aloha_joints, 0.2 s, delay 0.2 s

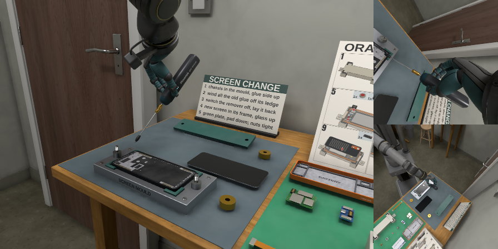R joints 27 28 53 100 13 26 -94, 533 214 159, 49 -2 -87, 2 100 -1, 21, tips 12 21 104, 20 54 105, 5 55 105. Torso joints 514. Base. Camera 254 -271 286, 52 78 -34, 83 -55 2
[0.475, 0.482, 0.926, 1.747, 0.223, 0.456, -1.635, 0.26, 0.012, 0.021, 0.104, 0.020, 0.054, 0.105, 0.005, 0.055, 0.105, 0.514, 0.000, 0.000, 0.000]

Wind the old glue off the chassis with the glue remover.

[0.522, 0.229, 0.856, 1.960, 0.303, 0.278, -1.415, 0.07, 0.013, 0.038, 0.100, 0.018, 0.047, 0.103, 0.005, 0.047, 0.102, 0.514, 0.000, 0.000, 0.000]
